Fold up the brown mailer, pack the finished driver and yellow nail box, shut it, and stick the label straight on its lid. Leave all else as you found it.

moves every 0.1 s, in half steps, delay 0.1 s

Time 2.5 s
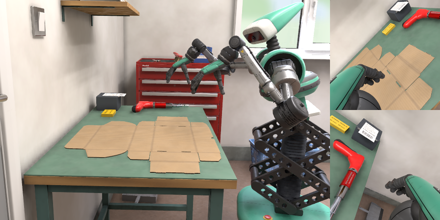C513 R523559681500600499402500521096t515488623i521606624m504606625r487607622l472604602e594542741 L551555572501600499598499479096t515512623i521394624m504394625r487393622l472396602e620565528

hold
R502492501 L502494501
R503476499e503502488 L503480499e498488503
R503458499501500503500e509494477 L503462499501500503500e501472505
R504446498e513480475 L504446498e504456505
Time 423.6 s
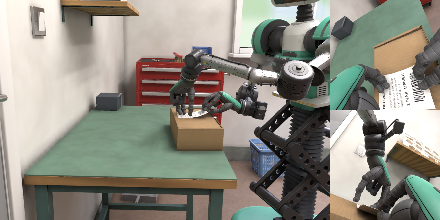C513 R546568547412545483453413513000t514537624i523548625m506551624r490543556l478542551e608571638 L526570541506599486542484410046t515484624i523424625m506423625r490460566l479461560e605531491

Rt501499500i500504501m500503500 Li501494501
R501498498498500499500t501498500i501507502m500503500 Lm500495502
Rt501495500i500509501m500507501r500499501l500499501 Li501493501
Rt502492500i501514502m500508501r500498504l501497503
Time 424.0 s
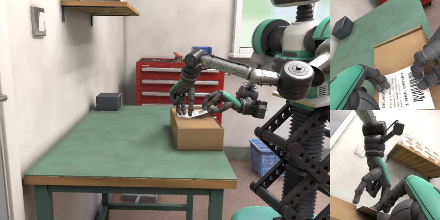C513 R546567547412545483452413513003t514534624i523550625m506554624r490543556l478542551e608571638 L526570541506599486542485410047t515484624i524424625m506422625r490460566l479461560e605531491

Rt502492500i501512500l500499504
Rt503494500i501510500m500504500r500499507l501499503 Li501493501
Ri501507499l501500505 Li500492501m500495502
Ri500502499r500500504
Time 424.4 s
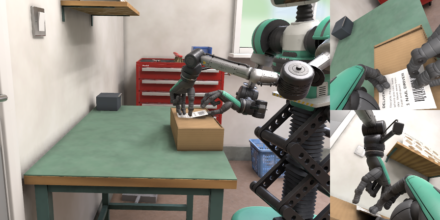C513 R545567547412545483453413513021t513526624i523562626m506562625r490540562l478540555e608571638 L526570541506599486542485410047t515484624i524424625m506422625r490460566l479461560e605531491

R503500499t503499500r500500502l500500504 Lm501494502
R521498501t504500500r500500502 Li501491501
R541496502
R556494501t501502500
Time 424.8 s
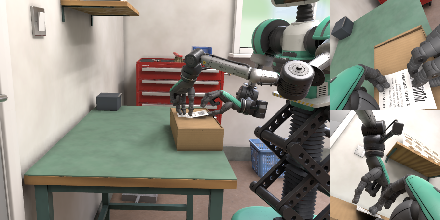C513 R548567547413545482452413513022t516525624i523562626m506562625r490540566l479539559e609572638 L526570541506599486542485410047t515484624i524423626m507422626r490460566l479461560e605531491

R548494506501500498500t498504500 L504518498i500492500
R523486528506502494500t498505500e506500525 L517518499m500495501
R496478553509502489500t499504500 L532516501m500496501
R483470567511502486500 L545516504
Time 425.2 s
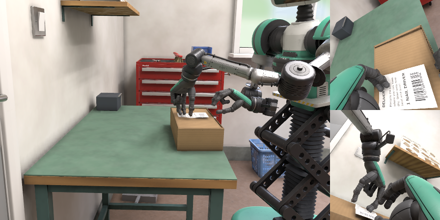C513 R556564551414548484450414511018t515529624i523562626m506562625r490541566l479539559e611572643 L528570540505599486542485411051t515484624i523419626m506419626r490460566l479461560e607532488

R479466569513502487500 L547516503496500495500i502497500
R468466572513502487500 L548516501i502499500m500499501
R450470575510502487500 L545516499i503501500m501500500
R433472576510502487500e473470563 L538514499i502503500m501501500
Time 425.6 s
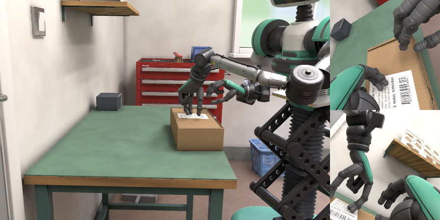C513 R550558566419558489442419505016t516531624i523562626m506562625r490541566l479539559e610569656 L536570541505599486543485411053t515484624i524415626m506419626r490460566l479461560e612535484

R426472577510500487500e466464564 L535514500i501504500
R420470578508500486500e466458564 L534512497i501504500m500501500
R420470578508500486500e469454563 L536512498i501504500
R422468579509500489500e470448561 L536512498
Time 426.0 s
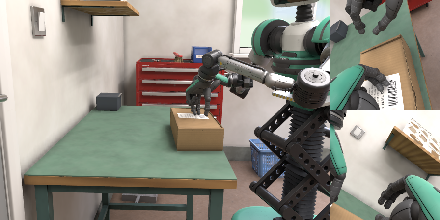C513 R535553582425566493434425499016t516531624i523562626m506562625r490541566l479539559e603560669 L543571542506599485542484411050t515485624i524419625m506421625r490460566l479461560e616536481

R429472571509500489500e475448557 L533510499i500502500
R453480546 L523510497
Lm501500501
hold
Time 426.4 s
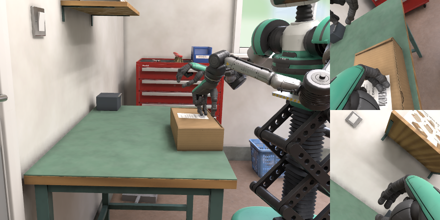C513 R523548594429571496430429496016t515531624i523562626m506562625r490541566l479539559e600553677 L548571542506599485542484411048t515485624i524422625m506422625r490460566l479461560e619537479

hold
hold
hold
R500502500 Li500500501
R498502499 Lm500498501
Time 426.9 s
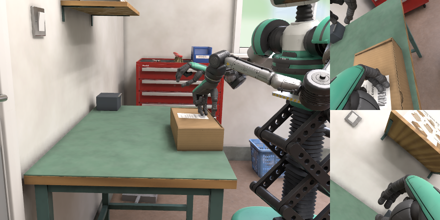C513 R523548594429570496430429496016t515531624i523562626m506562625r490541566l479539559e600553677 L548571542506599485542484411047t515484624i524422625m506422625r490460566l479461560e619537479

hold
Li500499500
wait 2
R488486523t500494500i500506500m500506500 L505494496t500505500i500494500m501492500
R481474542t500489500i500512500m500511500 L505478491t500511500i500486500m501485500
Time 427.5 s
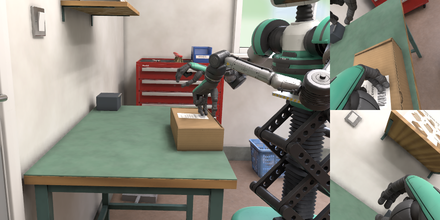C513 R523548594429570496430429496017t515531624i523562626m506563625r490541566l479539559e600552678 L548571542506599485542484411048t515485624i524422625m506422625r490460566l479461560e619536479

R485478536t500484500i500516500m500516500 L498462476t500515500i500482499m501480499
R494490513t500483500i500517500m500517500 L493454458i500489500m500490500
R499498502t500482500i500517500m500518500 L488450434i500497500m499498500
Rt500484500i500515500m500515500 L486448423
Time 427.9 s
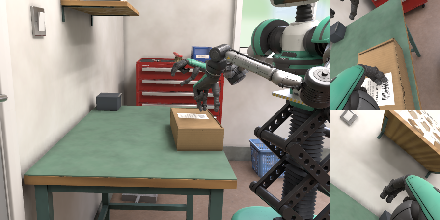C513 R520545600429570496430429496054t515513625i523582626m506582625r490541566l479539559e600548682 L548563536507598484542483411080t515499624i524404625m507403625r490460566l479461560e619532476

Rm500510500 L484448418
L486448419
L484448418
L486452423
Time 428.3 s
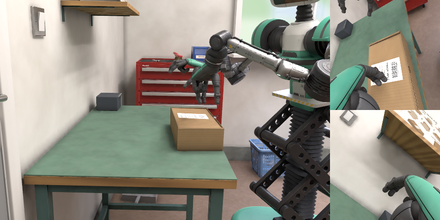C513 R520545600429570496430429496079t515500624i523594626m507594625r490541566l479539559e600548682 L544552519507599484542483411080t515500624i524406625m506405625r490460566l479461560e620527472

L491468450
hold
hold
hold
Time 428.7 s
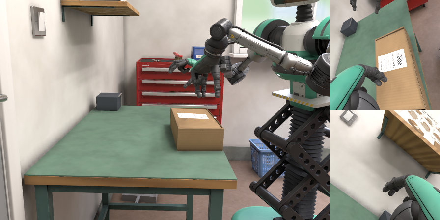C513 R520545600429570496430429496080t515499624i523594626m507594625r490541566l479539559e600548682 L543547510507599484542483411080t515500624i524406625m506406625r490460566l479461560e620524471

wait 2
R500498500
hold
R502498501
hold
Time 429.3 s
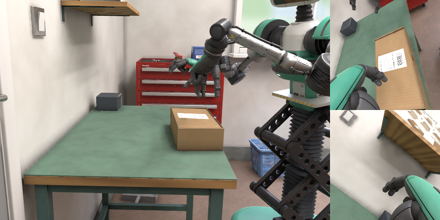C513 R520545600429570496430429496080t515499624i523594626m507594625r490541566l479539559e600548682 L543547510507598484542482411080t515500624i524406625m506406625r490460566l479461560e620524471

hold
hold
hold
hold
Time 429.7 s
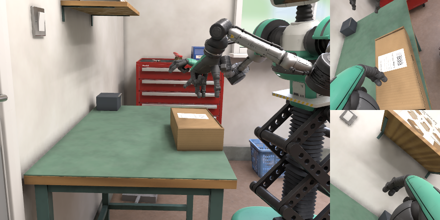C513 R520545600429570496430429496080t515499624i523594626m507594625r490541566l479539559e600548682 L543547510507598484542482411080t515500624i524406625m506406625r490460566l479461560e620524471

hold
hold
hold
hold
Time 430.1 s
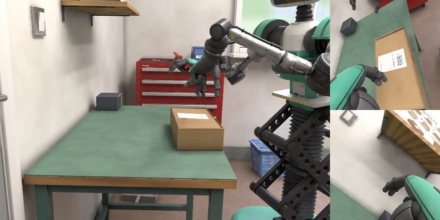C513 R520545600429570496430429496080t515499624i523594626m507594625r490541566l479539559e600548682 L543547511507598484542482411080t515500624i524406625m506406625r490460566l479461560e620524471

done
